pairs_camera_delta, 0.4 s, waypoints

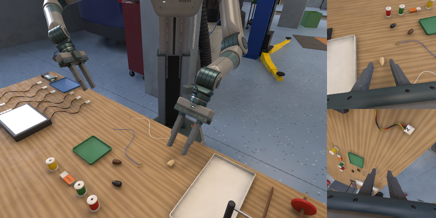R -340 -103 912, 49 87 6, 47 -31 82, 35. L 48 134 701, -41 91 7, -75 -38 54, 51. Camera 575, 0 -82 -57

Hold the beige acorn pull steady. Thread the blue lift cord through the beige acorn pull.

R: position x=+43 y=+99 z=-9 rotation rx=+6.7 ry=-12.2 rz=+3.2 | L: position x=+0 y=+0 z=+0
